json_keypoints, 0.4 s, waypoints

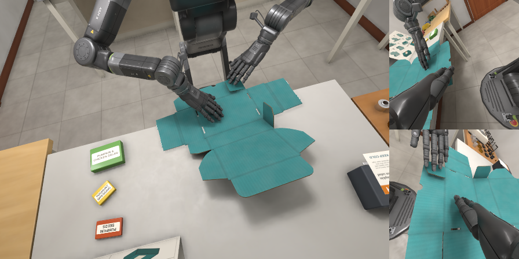R 339 -133 813, -8 -20 -98, 40 89 -22, 29, tips 55 104 74, 27 144 97, 4 153 102, -17 145 97, -39 121 87. L 198 126 809, -2 4 -100, -40 91 4, 30, tips 55 -104 74, 27 -143 97, 4 -154 102, -18 -145 97, -40 -123 86. Base. Camera 797 -138 1467, -49 -2 -87, 18 98 -12
{"right": {"points": [348.4, -108.3, 930.3, 329.6, -154.8, 818.5, 349.2, -111.0, 807.8], "thumb": [55.0, 104.3, 74.0], "index": [27.0, 143.7, 96.9], "middle": [4.2, 153.2, 102.0], "ring": [-17.3, 144.9, 97.4], "little": [-39.4, 121.4, 87.3]}, "left": {"points": [199.8, 121.4, 928.6, 187.9, 149.2, 809.8, 207.9, 103.6, 807.6], "thumb": [55.3, -103.7, 74.4], "index": [26.7, -143.3, 96.9], "middle": [4.4, -153.9, 101.6], "ring": [-17.8, -144.9, 97.4], "little": [-39.6, -122.6, 85.6]}, "base": [0.0, 0.0, 0.000]}

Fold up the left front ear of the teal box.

{"right": {"points": [351.4, -108.5, 914.3, 329.0, -157.1, 805.5, 342.8, -127.4, 794.9], "thumb": [55.8, 104.1, 74.4], "index": [26.9, 142.9, 96.4], "middle": [-1.3, 126.6, 122.7], "ring": [-17.1, 144.5, 97.5], "little": [-39.6, 123.5, 84.3]}, "left": {"points": [207.4, 125.4, 942.7, 196.5, 154.3, 824.2, 213.9, 107.8, 821.6], "thumb": [55.2, -103.7, 74.3], "index": [27.0, -142.5, 97.7], "middle": [4.4, -153.4, 102.2], "ring": [-18.1, -144.8, 97.1], "little": [-39.7, -122.6, 85.6]}, "base": [-0.1, -0.2, 0.000]}
